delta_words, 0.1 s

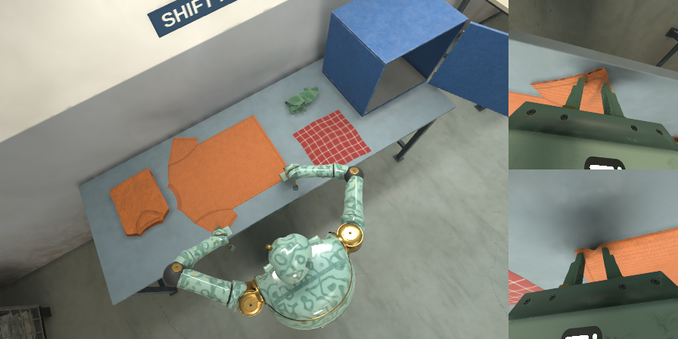R 22 1530 601, -18 94 30, -87 -1 -49, 32. L -349 1530 273, -16 94 30, -87 1 -49, 32. Base. Camera 1547, -10 92 39, 99 11 0

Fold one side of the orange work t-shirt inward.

R left 3 down 4 near 2 tipnear 1 close 7 L left 1 down 2 tipaway 0 close 6
